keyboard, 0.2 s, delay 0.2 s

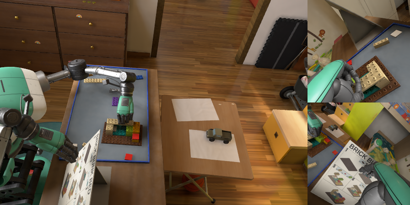R -240 789 504, 0 100 0, 100 0 3, 96, tips 15 -12 123, 21 106 124, 4 106 125, -13 107 122, -28 104 102. L -46 982 822, 0 100 -7, 1 7 100, 0, tips 17 -41 106, 19 -52 108, 7 -44 74, -10 -40 65, -21 -39 59. Base. Camera 1821, 8 71 70, 99 -11 0

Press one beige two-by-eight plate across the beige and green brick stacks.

L> f6 w1 i1 thumb 2 -9 -7 index 2 8 -7 middle 0 0 -3 ring 0 0 -2 little 1 -1 -2
